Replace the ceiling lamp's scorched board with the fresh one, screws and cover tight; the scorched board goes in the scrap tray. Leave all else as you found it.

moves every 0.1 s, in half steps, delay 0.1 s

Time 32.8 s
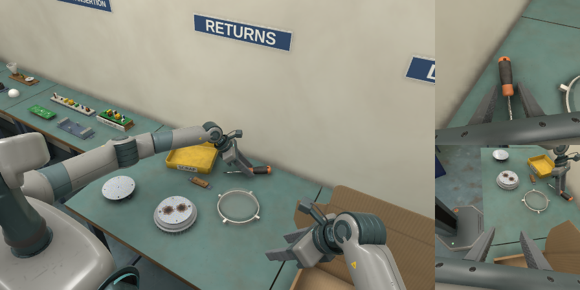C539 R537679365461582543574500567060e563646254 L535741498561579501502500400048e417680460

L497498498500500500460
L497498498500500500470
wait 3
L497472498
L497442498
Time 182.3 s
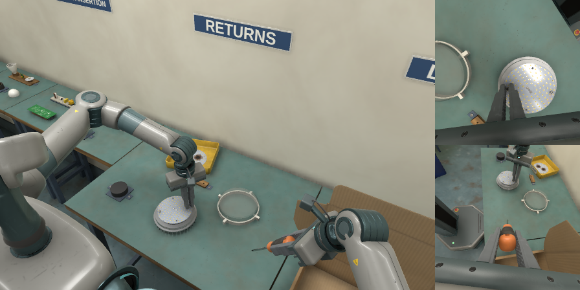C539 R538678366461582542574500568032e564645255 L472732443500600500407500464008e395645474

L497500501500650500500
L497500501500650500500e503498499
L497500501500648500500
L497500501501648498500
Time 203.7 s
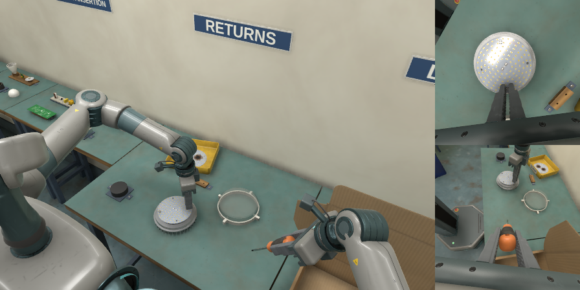C539 R538678366461582542574500568032e564646255 L472732443500600499486501599008e395644474

L498498499502548501500
hold
L498498499500506500500
hold
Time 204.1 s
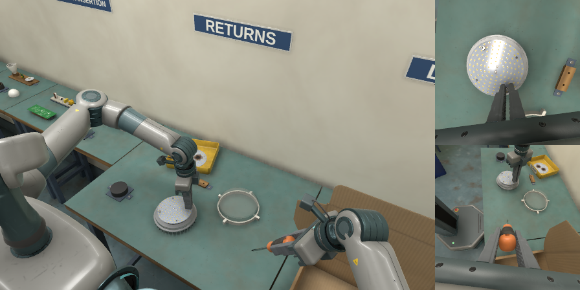C539 R538678366461582542574500568032e564646255 L472732443500600500514500599008e395644473

hold
L498498499501500498511
hold
hold
hold
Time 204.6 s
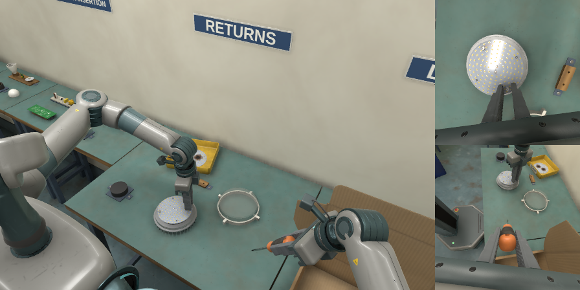C539 R538678366461582542574500568032e564646255 L472732443500600500515500599019e395644473

hold
hold
R478498515504484489500 L497472501
R454500532511464476500 L494446503498494499500
R425500554516440463500 L477426512492472493500
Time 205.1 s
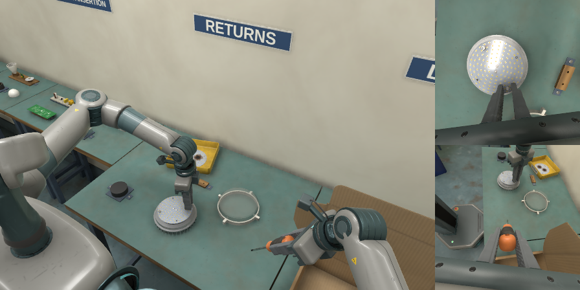C539 R536678367462583542571497571032e564646256 L472730443500600500514500599019e395643473

R407500571520422454500 L458426522485444489500e416466514
R393500582523410448500e549466657 L440444533478420485500
R386500587523404448500 L432464539472404484500
R384500586522400450500 L425480543466396487500
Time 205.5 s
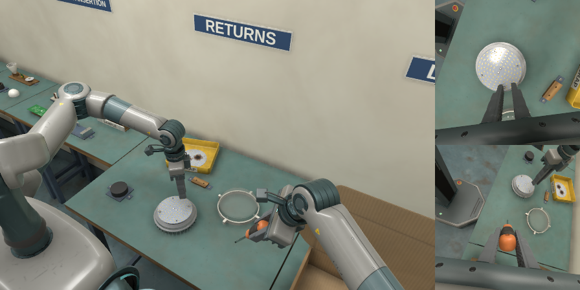C539 R522678378467588535530474592032e571642275 L466720447507600493483508598019e383638475

R385500584519398451500 L425486543462394490500
R388500584517396454500e498460713 L425488543457396494500
R388500584514396455500e480458717 L425488543456396496500
R387500585512394459500e461458715 L422488543452398500500
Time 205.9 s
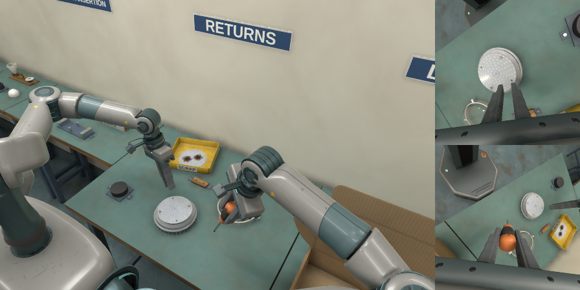C539 R503679393475593527466465587032e575635308 L454717454521596480432529567019e358642477

R385500584511394460500 L422488543448400503500
R385500584509392464500 L422486543443402507500e384520469
R388498584506392465500 L424486544439404509500
R388498584504390468500 L424484544438406513500
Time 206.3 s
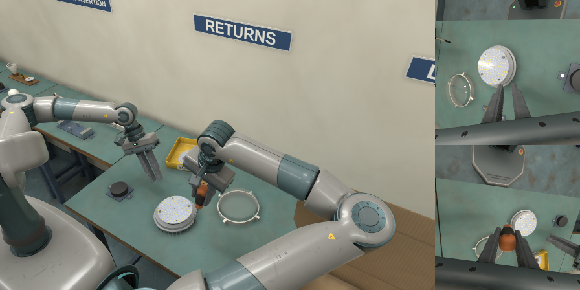C539 R485679407482597518415476547032e567628343 L441715462534588468408539508019e336646472

R389500582501390470500 L425486543436410516500
R389500582499390474500e378490654 L428486542435414518500
R391500583498390476500e370492640 L432486539435422518500e441508471
R392502581497390477500e366496626 L443488532444436517500
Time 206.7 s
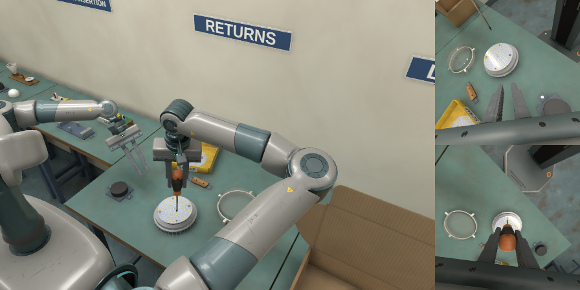C539 R466679422490599509401491487032e549625373 L429713470546578458417522449019e321649466

R396508577495394481500e368504611 L457488524455454514500
R414526562495412485500 L476490514474474508500
R439544546496434491500 L490494506486488504500
R466554527498460496500 L498496499
